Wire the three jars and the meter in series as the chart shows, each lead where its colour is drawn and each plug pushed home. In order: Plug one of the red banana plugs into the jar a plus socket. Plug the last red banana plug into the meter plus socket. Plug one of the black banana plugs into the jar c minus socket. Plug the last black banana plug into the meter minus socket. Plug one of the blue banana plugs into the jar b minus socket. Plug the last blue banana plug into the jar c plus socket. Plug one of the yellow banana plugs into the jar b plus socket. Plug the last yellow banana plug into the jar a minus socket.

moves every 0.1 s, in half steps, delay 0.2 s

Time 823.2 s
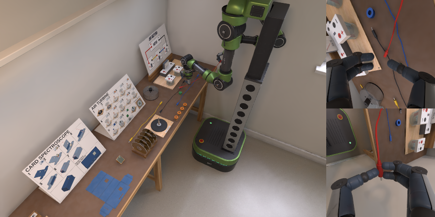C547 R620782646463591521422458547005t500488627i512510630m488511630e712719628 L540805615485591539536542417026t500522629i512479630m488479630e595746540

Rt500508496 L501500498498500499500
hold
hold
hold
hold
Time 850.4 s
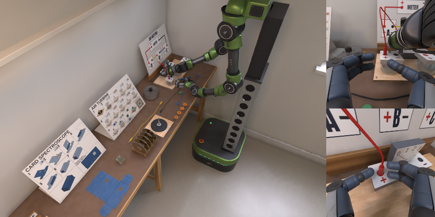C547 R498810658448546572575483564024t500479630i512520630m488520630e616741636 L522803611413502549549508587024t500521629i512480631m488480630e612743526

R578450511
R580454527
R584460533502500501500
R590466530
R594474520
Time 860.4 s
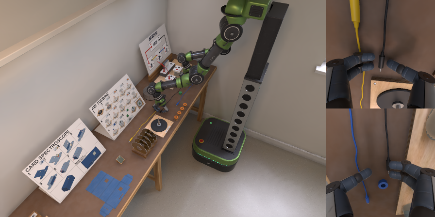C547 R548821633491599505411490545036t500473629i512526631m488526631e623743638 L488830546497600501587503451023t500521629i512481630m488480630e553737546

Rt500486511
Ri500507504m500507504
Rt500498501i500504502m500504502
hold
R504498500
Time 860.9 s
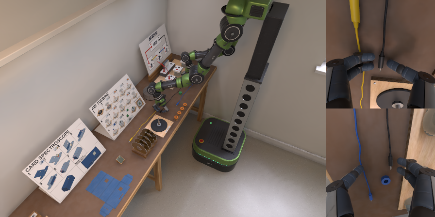C547 R549820633488599507412486546077t500452645i512546646m488546646e625744638 L488830546497600501587503451023t500521629i512481630m488480630e553737546

hold
hold
R502506501496500494500
R502514501494500489500
R500520500491500485500
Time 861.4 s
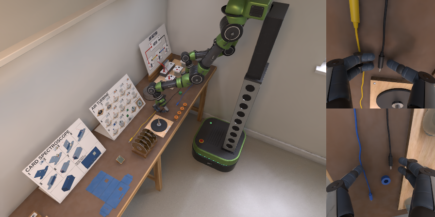C547 R549820633488599507412486546079t500451645i512548646m488548647e625744638 L488830546497600501587503451023t500521629i512481630m488480630e553737546

R502522501491502485500
R502524501492502483500
R504522500492500483500
R511514496
R521506492
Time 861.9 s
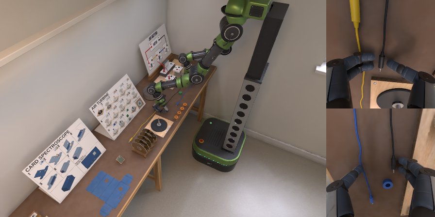C547 R549825632500600501412500547079t500451645i512548646m488548647e616741639 L488830546497600501587503451023t500521629i512481630m488480630e553737546

R527502488
R529500489t500504499i500495499m500495499
R515492491500502504500t500512489i500487490m500488490
R497484497500502509500t500513487i500487488m500487488
R479480502502502510500t500512487i500488487m500488487
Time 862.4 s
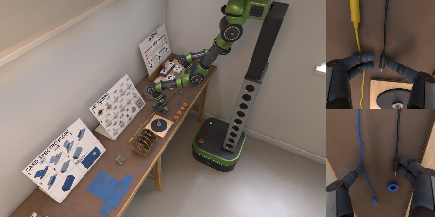C547 R553826631502600499411502546074t500454644i512545646m488545646e619742639 L488830546497600501587503451023t500521629i512481630m488480630e553737546

R473482507t500509494i500493494m500493494
R468490512503500503500t500502499i500499499m500499499
R467496514504498502500t500501498i500499498m500500498
R477502512t500501498i500498498m500498498
R489504506
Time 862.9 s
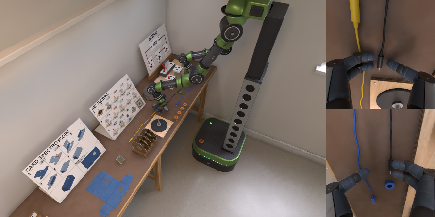C547 R547823632497600501412497547045t500469631i512531632m488531632e616741639 L488830546497600501587503451023t500521629i512481630m488480630e553737546

Rm500499499
Rt500504499i500497499m500497499
Rt500502500i500498500m500497500
Rt500502500i500498500m500498500
Rt500502501i500497501m500497501
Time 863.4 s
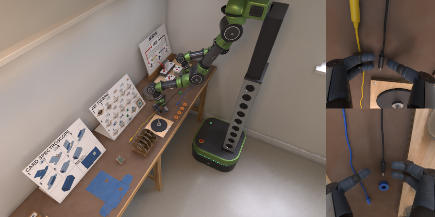C547 R546824633497600502412497547039t500472629i512528630m488528630e614740639 L488830546497600501587503451023t500521629i512481630m488480630e553737546

Rt500504500i500495500m500495500
Rt500505500i500495500m500495500
Rt500503499i500498499m500498499
Rt500506497i500496498m500496498
Rt500501500i500499500m500499500
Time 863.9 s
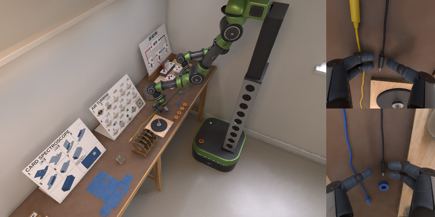C547 R546824633497600502412497547028t500477629i512522630m488522630e614740639 L488830546497600501587503451023t500521629i512481630m488480630e553737546

Rt500503500i500497500m500497500
Rt500498502i500501501m500501501
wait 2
R500512504500508500500t500502500i500499500m500499500
R497522507499514502500t500504498i500497499m500497499
R495528506499514502500t500501500i500499500m500499500 L502500501502502501500
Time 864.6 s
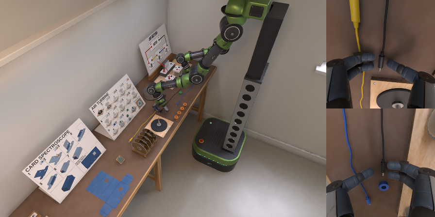C547 R546824633497600502412497547026t500478629i512521630m488521630e614740639 L488830546497600501587503451023t500521629i512481630m488480630e553737546

R498528504 L502504501
R501526503 L502506501
R504524502 L502508501500502500500t500500501
R502516501
L502508501500502500500t500501502
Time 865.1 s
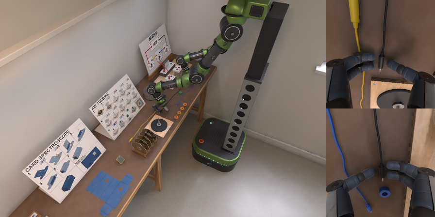C547 R545830633497600502415496553023t500480628i512520630m488520630e611739640 L488830546497600502587504450023t500520628i512481630m488480630e553737546

hold
Rt500498502
Lt500502503
Rt500497503
Rt500502502i500496500m500496500 Lt500497502i500505500m500505500
Rt500503502
Ri500496501m500496501 Lt500496501i500505500m500505500
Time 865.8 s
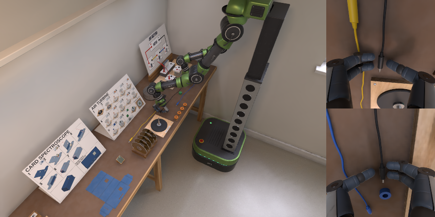C547 R545830633497600501415497553022t500480628i512519630m488519630e610739640 L489830546497600502586503449021t500520628i512482630m488481630e552736546

R499508502t500503501i500496500m500496500 Lt500497501i500505500m500505500
Rt500503501i500495500m500495500 L499506502t500497501i500505500m500505500
Rt500503502i500495500m500495500 Lt500497501i500505500m500505500
Ri500495500m500495500 Lt500497502i500505500m500505500
Rt500502502i500495500m500495500 Lt500500501i500501499m500501499
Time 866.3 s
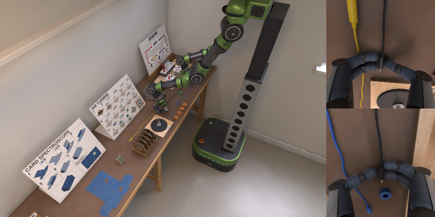C547 R545831633497600501415497553011t500485627i512513630m488513630e610739640 L488830546497600502586503449009t500514628i512488631m488488630e552737546

Rt500498502i500500499m500499500 L502506501t500496498i500504497m500503497
Rt500502499i500498498m500498498 Lt500493495i500507495m500506495
Rt500506496i500495496m500495496 Lt500492495m500507496
Rt500509495i500493496m500493496 Lm500507497
R502498501 L502496501t500493497i500507497
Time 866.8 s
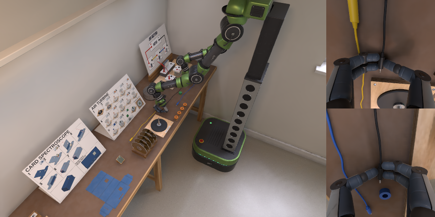C547 R545831633497600502415497553006t500487627i512510630m488510630e610739640 L488831546497600502586504449006t500513626i512490630m488489629e552737546

R502486501t500507497 L504484502
R499466497 L505464504
R497442492i500493497m500493496 L507440508502500505500
R498440490 L508436510504500506500
R501458494 L510456507
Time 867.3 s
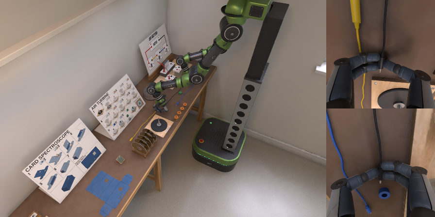C547 R544828633497600502415496553005t500488626i512510630m488510630e612740639 L488828546497600502586504449006t500513627i512490630m488490630e556738546

hold
hold
R500498500
R500498500
L504496502501500503500
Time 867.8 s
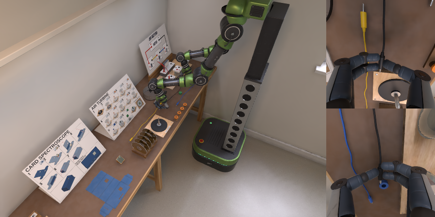C547 R544821632497600502415496553004t500488626i512509630m488510630e614740639 L489821548494600504586507450006t500513627i512490630m488490630e560740546

R505492498497500507500 L506488501502498516500
R508484497493502516500 L509478500504496530500
R508476497489502524500 L514468498505492542500
R508470497489504530500 L516460498507490547500
R509468495486504531500 L517454497509488548500
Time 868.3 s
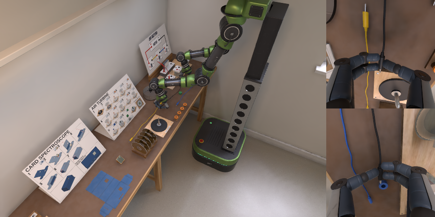C547 R544820632492600499416493553004t500488626i512509630m488510630e619742639 L489819548484599505586516451006t500513627i512490630m488490630e570743545

R511466494486504531500 L517452497511488549500
R510464493484504530500 L517448497512486547500
R510460493484506530500 L516446498513484545500
R510456493482506529500 L518442499513482543500
R512454492482506529500 L520440500515482544500
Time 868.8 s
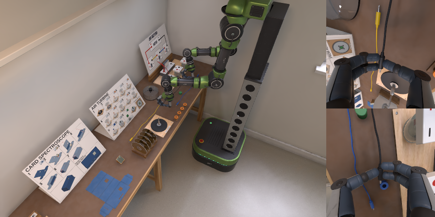C547 R545813630470595490420481557004t500488626i512509630m488510630e634745640 L491809547452587508579547461006t500513627i512490630m488490630e593746542

R512454492484506530500 L522438505518482543500
R512454492484506530500 L519440511518482543500
R511454496485506528500 L502450521521482540500
R511456500483506528500 L482462529524484539500
R509458504483510528500 L467474540529484537500
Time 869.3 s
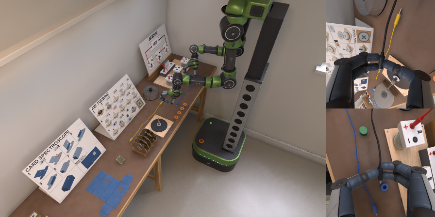C547 R546803628450585481428472563004t500488626i512509630m488510630e648746639 L494797548427567509564573477006t500513627i512490630m488490630e611744541

R510458507480514530500 L461484548530486535500
R510458511477518531500 L466492555533486530500
R510460516474520532500 L473496560533488528500
R511464520474524534500 L480498563535490525500
R512466523475526535500 L490498566536490523500
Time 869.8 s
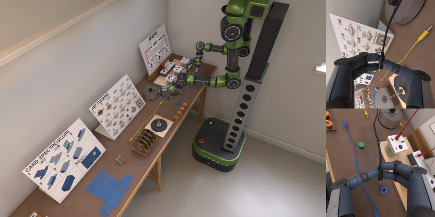C547 R548794630432570476440468573004t500488626i512509630m488510630e660745635 L487792557411545511545589501006t500513627i512490630m488490630e614744539

R512470527476528533500 L515494564537492521500
R510472531477530531500 L546486558537492519500t500493497i500508496m500508496
R509476535479532532500 L582472548541492516500
R508478536480532530500 L604460538542494514500
R510478537482532529500 L609452531542494514500
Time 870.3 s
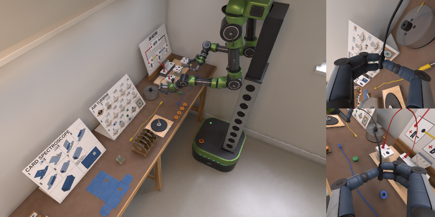C547 R549787635414547480463471588004t500488626i512509630m488510630e670743629 L489790571405527514530592527005t500513627i512490630m488490630e620742534

R509480539483532528500 L599452529543496513500
R507482538486534527500 L571462537545496512500
R505484542486534527500 L547474546548496511500
R506484540488534526500 L529482553549496509500
R505484542489534524500 L524486555550498507500
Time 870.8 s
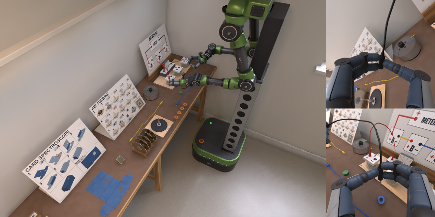C547 R550782644404527497491478597004t500488626i512509630m488510630e676740623 L508781578402514516520581556005t500513627i512491630m488490630e633735521

R506484540493532521500 L523486556549498504500
R506484540494532519500 L524486555549498502500
R507484538494530517500 L524486555548500500500
R507484538494530517500 L522486554548500500500
R507486538495528515500 L522486554549500498500
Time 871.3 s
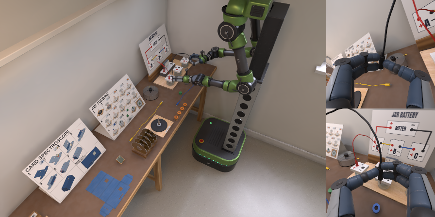C547 R551778653402512518517485597004t500488626i512509630m488510630e679738621 L513777589401504516516556581005t500513627i512491630m488490630e626735513

R505486537496528514500 L522486554549500498500
R505486537497526512500 L523486552548500495500
R506484536498526510500 L521486551549500494500
R506484536498526510500 L522486549549500494500
R505486533497524507500 L521486547545500492500
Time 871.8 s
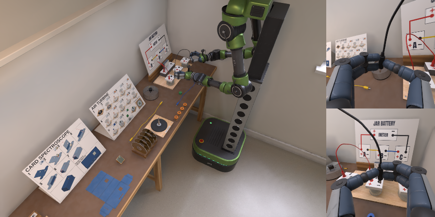C547 R552775661407503537537490593004t500488626i512509630m488510630e682738622 L517775600401501516516525596005t500513627i512491630m488490630e616737510

R503490523498516505500 L516492533533500495500
hold
L504498506
hold
hold
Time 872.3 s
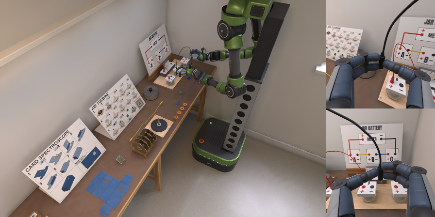C547 R553773667413500548548494587004t500488626i512509630m488510630e683738623 L520773607401501516516499599005t500513627i512491630m488490630e610739511

hold
hold
hold
R500498500 L498500499
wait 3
R500500500 L501502498
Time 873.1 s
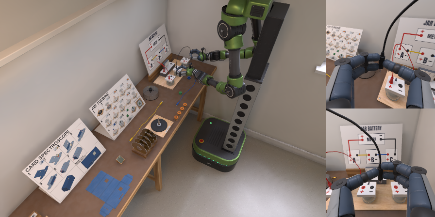C547 R553773666413500549548494587004t500488626i512509630m488510630e683738623 L520773607401501516516499599005t500513627i512491630m488490630e610739511

R500510500e501510503 L501510498e500510500
R500526500e501526503 L500526500e500526500
R501544498e501542503 L500544500e500542500
R501558498e498552504 L500558500e499552502
R500562500e498556504 L500562500e499554502
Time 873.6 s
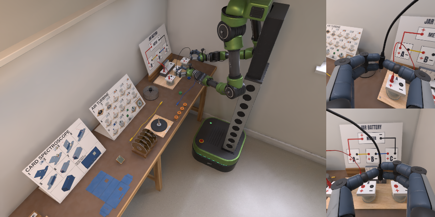C547 R553776666413500549548494587004t500488626i512509630m488510630e683741623 L520776607401501516516499599005t500513627i512491630m488490630e610742511

R500560500e498556504 L500560500e499554502
R500552500e502554501 L502552501e501554498
R500538500e504548500 L502536501e502548495
hold
L501506498
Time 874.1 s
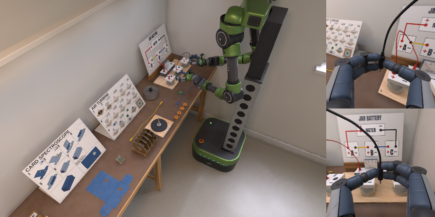C547 R553789666413500549548494587004t500488626i512509630m488510630e682752623 L520789607401501516516499599005t500513627i512491630m488490630e610754511

hold
hold
hold
hold
R499500526 L510502542
R499500552 L519504583
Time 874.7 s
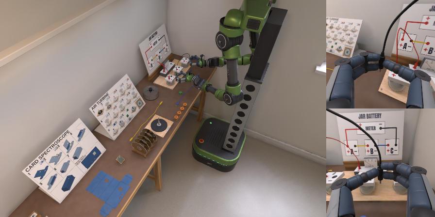C547 R553789666413500549548494587004t500488626i512509630m488510630e683754623 L520789607401501516516499599005t500513627i512491630m488490630e611755511

R498502572 L527508615
R494504581 L528510622499500497500
R482510588 L526508617
R472512595 L526506608
R479508591 L526506608
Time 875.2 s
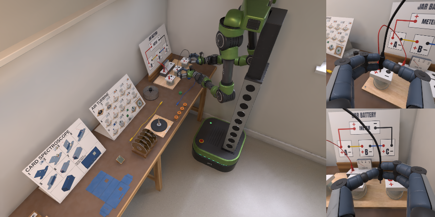C547 R552790680412500548548494587004t500488626i512509630m488510630e672757619 L524790627401501516516499599005t500513627i512491630m488490630e599760523

R495502579 L527506611
R511496562 L528506618
R519494550 L525506614500498500500
R507500538 L503510585
R487510529 L478514549
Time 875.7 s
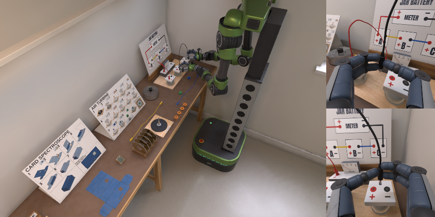C547 R551790697412500548548494587004t500488626i512509630m488510630e660760623 L530792653401501515515499599005t500513627i512491630m488490630e593762544

R478524519 L462526520
R481532509 L464534506501502498500
R490530502 L478532501
R496520500 L491522500
R501512498 L498514499
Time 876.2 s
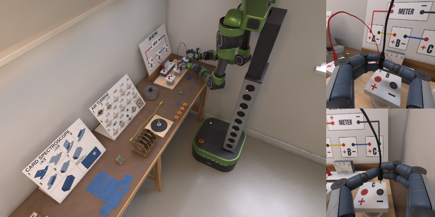C547 R547796700413500548548494587004t500488626i512509630m488510630e656761628 L524798658401501515515499599005t500513627i512491630m488490630e591762554

R501510498 L502510496
L502506496
R501502498
hold
hold
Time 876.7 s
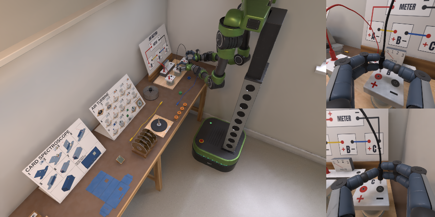C547 R547798701413500548548494587004t500488626i512509630m488510630e655761628 L524800658401501516516499599005t500513627i512491630m488490630e591762555

hold
L501498498
hold
R502498496 L502498496
hold
hold
L501498498
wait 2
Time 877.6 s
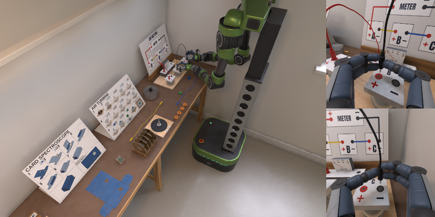C547 R547797700413500549548494587004t500488626i512509630m488510630e656761628 L524800658401501516516499599005t500513627i512491630m488490630e591762555

R504508495502502501500 L502506496
R505514494 L502512495500502500500
R505518494 L502514495
R502516495 L502514495
R502512496 L502512496
R501510498 L501510498
R501510498 L501510498
